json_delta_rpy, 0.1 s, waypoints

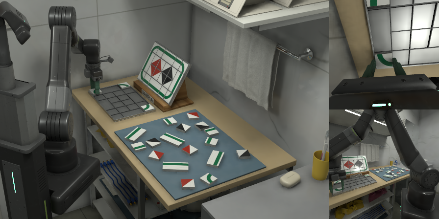R 585 151 28, 0 -1 -100, -59 -81 0, 47. Base. Camera -1330 -1089 1215, 79 36 -50, 42 -91 2

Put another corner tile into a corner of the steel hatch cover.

{"arm": {"position": {"x": -0.1, "y": 0.1, "z": -3.3}, "rotation": {"roll": 0.0, "pitch": -0.1, "yaw": 0.5}, "grip": 0.34}, "base": {"forward": -0.5, "left": -0.8, "turn_left": 0.0}}
